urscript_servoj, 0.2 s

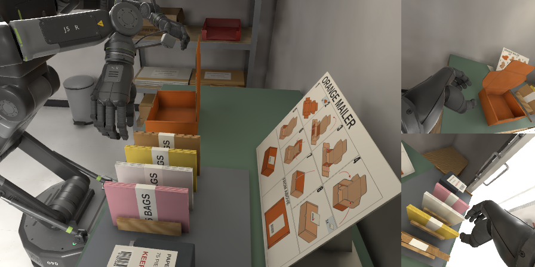R joints 103 53 -97 95 67 -115 126, 485 -393 1019, 0 0 -100, -1 -100 0, 36, tips 15 21 124, 21 72 126, 4 72 125, -12 73 122, -28 75 110. L joints 38 77 -43 114 92 -23 55, 485 234 1014, 15 -85 -50, -98 -18 0, 35, tips 15 -21 124, 21 -72 125, 4 -72 125, -12 -73 122, -28 -75 109. Torso joints 292. Base. Camera 702 -909 1370, -8 82 -56, 99 10 1
servoj([1.7955, 0.9215, -1.6934, 1.6558, 1.1723, -2.0056, 2.1913]) # right
rq_move(159) # right
set_thumb([0.015, 0.021, 0.124]) # right
set_index([0.021, 0.072, 0.126]) # right
set_middle([0.004, 0.072, 0.125]) # right
set_ring([-0.012, 0.073, 0.122]) # right
set_little([-0.028, 0.075, 0.110]) # right
servoj([0.6637, 1.3379, -0.7438, 1.9926, 1.6053, -0.4005, 0.9641]) # left
rq_move(161) # left
set_thumb([0.015, -0.021, 0.124]) # left
set_index([0.021, -0.072, 0.125]) # left
set_middle([0.004, -0.072, 0.125]) # left
set_ring([-0.012, -0.073, 0.122]) # left
set_little([-0.028, -0.075, 0.109]) # left
set_torso([0.292])
set_base([0.000, 0.000, 0.0000])

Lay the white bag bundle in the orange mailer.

servoj([1.7973, 0.9142, -1.6922, 1.6580, 1.1747, -2.0121, 2.1978]) # right
rq_move(160) # right
set_thumb([0.015, 0.021, 0.125]) # right
set_index([0.021, 0.072, 0.125]) # right
servoj([0.6580, 1.3419, -0.7406, 1.9868, 1.6286, -0.3983, 0.9400]) # left
rq_move(159) # left
set_thumb([0.015, -0.022, 0.124]) # left
set_little([-0.028, -0.074, 0.109]) # left
set_base([-0.002, -0.037, 0.0012])
